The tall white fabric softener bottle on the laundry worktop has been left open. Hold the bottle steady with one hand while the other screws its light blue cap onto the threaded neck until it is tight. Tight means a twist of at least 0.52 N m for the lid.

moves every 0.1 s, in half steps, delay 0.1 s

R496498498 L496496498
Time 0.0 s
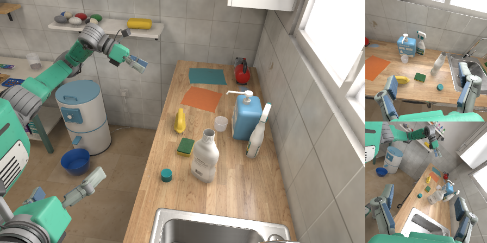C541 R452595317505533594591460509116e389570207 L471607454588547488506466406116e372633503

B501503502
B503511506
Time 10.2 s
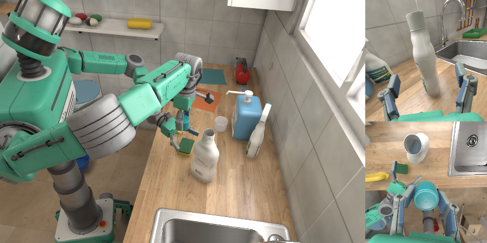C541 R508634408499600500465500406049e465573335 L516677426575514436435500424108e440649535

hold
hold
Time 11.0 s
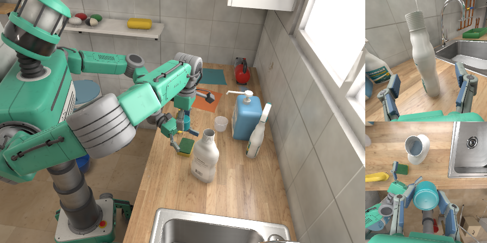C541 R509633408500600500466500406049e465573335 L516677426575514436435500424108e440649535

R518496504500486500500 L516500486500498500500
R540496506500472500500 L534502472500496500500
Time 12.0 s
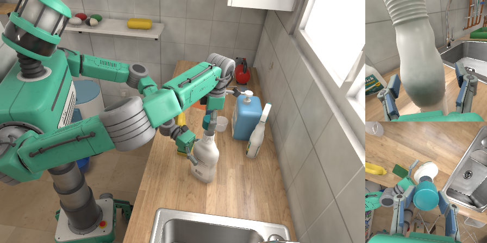C541 R533636411499600500515500401049e474585351 L534680411577514438437500422108e448652514

hold
L496496502500500500460
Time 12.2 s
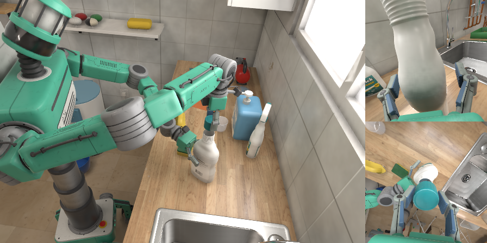C541 R534635412500600500517500401049e474585351 L534680411577514438438500422108e448652514

L498496502500500500460
L498496502500500500460
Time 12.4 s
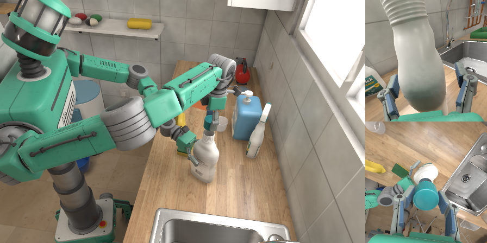C541 R534635412500600500517500401049e474585351 L534680411577514438438500422108e448652514

hold
L496496500500500500460
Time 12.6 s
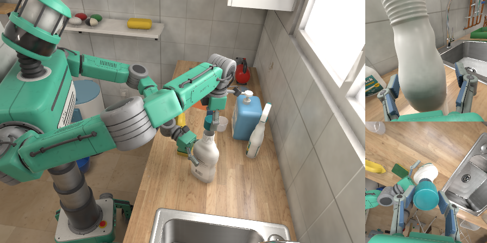C541 R534635412500600500517500401049e474585351 L534680411577514438438500422095e448652514

L496496502500500500460
L496496502500500500460
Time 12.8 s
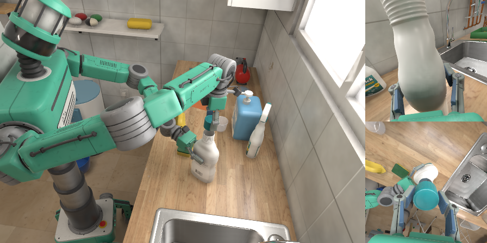C541 R534635412500600500517500401049e474585351 L534680411577514438438500422068e448651514

L498496502500500500460
L496496500500500498490
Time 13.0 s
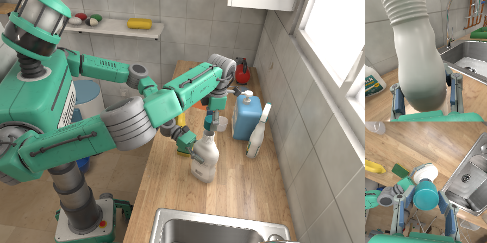C541 R534635412500600500517500401049e474585351 L534680411577514438438500422064e448651514

L496496500500500498490
L496496502500500500490
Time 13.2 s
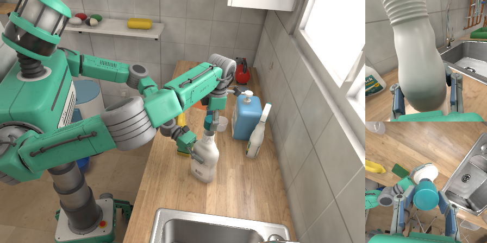C541 R534635412500600500517500401049e474585351 L534680411577514438438500422064e448652514

hold
hold
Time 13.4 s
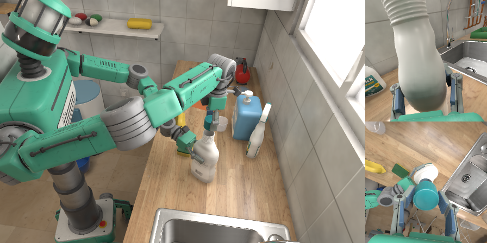C541 R534635412500600500517500401049e474585351 L534680411577514438438500422064e448652514

L496496500
R496496500
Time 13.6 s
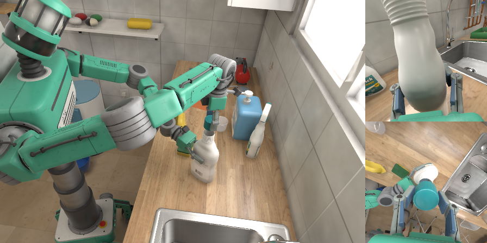C541 R534635412500600500517500401049e474585351 L534680411577514438438500422064e448652514

hold
hold
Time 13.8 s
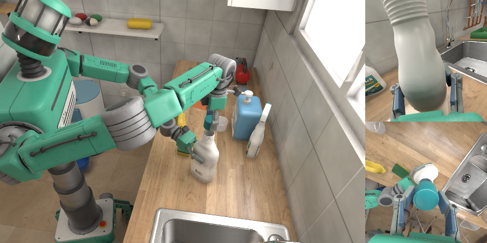C541 R534635412500600500517500401049e474585351 L534680411577514438438500422064e448652514

hold
hold
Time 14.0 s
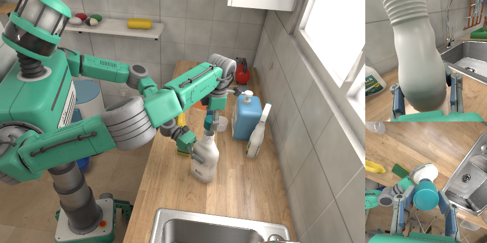C541 R534635412500600500517500401049e474585351 L534680411577514438438500422064e448652514

R494496500
hold
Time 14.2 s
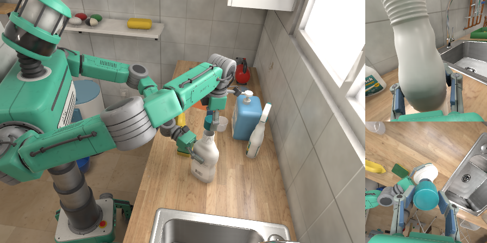C541 R534635412500600500517500401049e473585350 L534680411577514438438500422064e448652514

hold
hold
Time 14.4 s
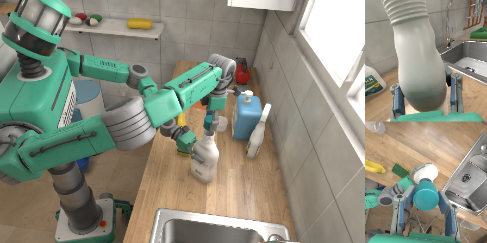C541 R533635411500600500517500401049e473585350 L534680411577514438438500422064e448652514

R496504504
R496512504
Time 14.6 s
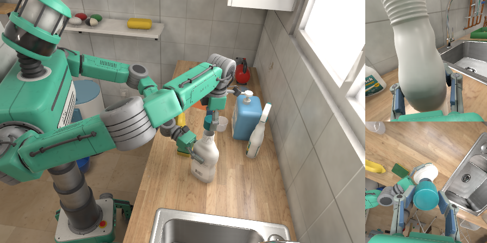C541 R533635411500600500517500401049e474585350 L534680411577514438438500422064e448652514

R498522504
R498526502
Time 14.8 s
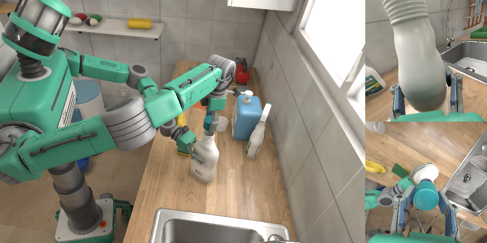C541 R533637412500600500517500401049e474586351 L534680411577514438438500422064e448652514

R496526500
R494520500
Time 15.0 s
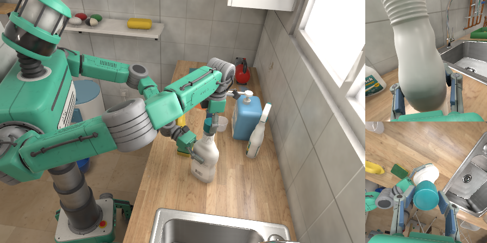C541 R534641412500600500517500401049e474587350 L534680411577514438438500422064e448652514

R496518500
R496516500
